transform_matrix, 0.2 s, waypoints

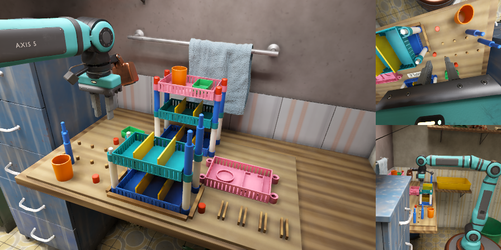R 540 45 224, 0 -1 -100, -24 97 -1, 32. Camera 111 -514 563, 75 46 -48, 55 -84 5
matrix: -0.971 -0.239 0.004 0.540 -0.239 0.971 -0.009 0.045 -0.001 -0.009 -1.000 0.224; gripper: 0.032

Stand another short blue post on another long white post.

matrix: -0.971 -0.239 0.008 0.497 -0.239 0.971 0.004 0.149 -0.009 0.002 -1.000 0.184
